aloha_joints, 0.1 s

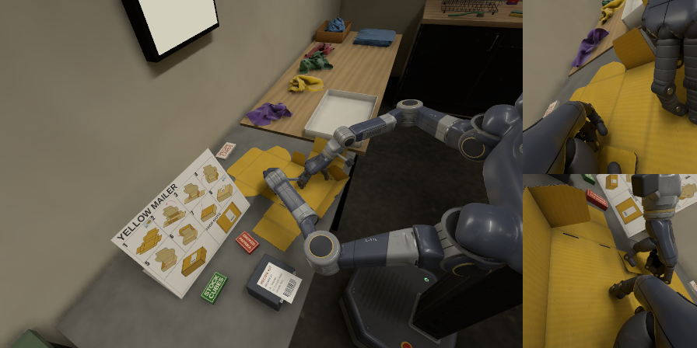R joints 30 77 -92 84 77 -47 0, 542 -15 14, 3 3 -100, 59 81 4, 96, tips 15 -15 121, 24 106 124, 6 108 125, -10 40 66, -21 39 60. L joints 26 75 -86 54 95 -43 -33, 673 87 9, 14 -6 -99, -62 77 -14, 23, tips 17 -20 106, 16 -74 108, 6 -44 74, -10 -40 66, -22 -39 60. Torso joints 477. Base. Camera 250 651 834, 46 -52 -72, -80 -59 -8
[0.456, 1.317, -1.502, 0.946, 1.658, -0.746, -0.573, 0.24, 0.017, -0.020, 0.106, 0.016, -0.074, 0.108, 0.006, -0.044, 0.074, -0.010, -0.040, 0.066, -0.022, -0.039, 0.060, 0.529, 1.345, -1.614, 1.462, 1.340, -0.821, 0.007, 1.00, 0.015, -0.015, 0.121, 0.024, 0.106, 0.124, 0.006, 0.108, 0.125, -0.010, 0.040, 0.066, -0.021, 0.039, 0.060, 0.477, 0.000, 0.000, 0.000]

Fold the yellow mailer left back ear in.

[0.445, 1.338, -1.459, 0.932, 1.694, -0.808, -0.639, 0.25, 0.016, -0.019, 0.108, 0.016, -0.074, 0.108, 0.006, -0.044, 0.074, -0.010, -0.040, 0.067, -0.020, -0.039, 0.060, 0.529, 1.319, -1.632, 1.444, 1.336, -0.807, -0.013, 0.96, 0.014, -0.007, 0.123, 0.024, 0.106, 0.124, 0.007, 0.100, 0.127, -0.010, 0.040, 0.066, -0.021, 0.039, 0.060, 0.476, 0.000, 0.000, 0.000]
